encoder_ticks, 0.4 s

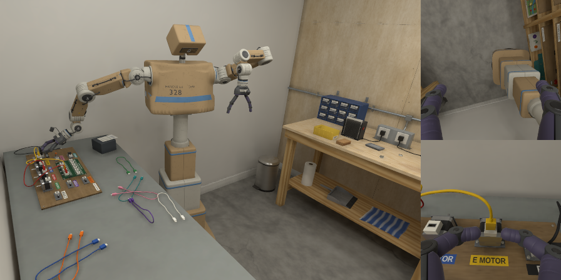R joints 0 76 -124 66 36 -54 -94, -29 -831 88, 23 -84 -49, -97 -26 0, 25, tips 0 -21 130, 0 21 131. L joints 129 40 -104 123 -84 31 -99, 314 262 377, 0 0 -100, 0 -100 0, 126, tips 0 75 146, 0 -74 147. Torso joints 716. Base. Camera 1660 -509 814, -85 37 -38, 38 92 6
2050,2916,640,2804,2461,1428,981,25,0,-21,130,0,21,131,3520,2507,864,3451,1094,2404,922,126,0,75,146,0,-74,147,716,0,0,2048

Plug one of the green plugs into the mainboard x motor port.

2054,2935,633,2835,2490,1424,959,25,0,-21,130,0,21,131,3520,2507,864,3451,1094,2404,922,126,0,75,146,0,-74,147,716,0,0,2048
